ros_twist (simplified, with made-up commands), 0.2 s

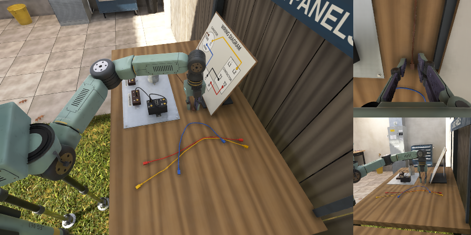R 800 113 868, 0 0 -100, 99 -16 0, 28. Base. Camera 494 -393 1522, 25 57 -79, 91 -41 -1

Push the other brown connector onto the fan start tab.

twist: {linear: {x: 0.000, y: 0.000, z: 0.005}, angular: {x: 0.01, y: 0.01, z: 0.01}}
gripper: {position: 0.018}
cmd_vel: {linear: {x: 0.000, y: 0.000}, angular: {z: 0.00}}
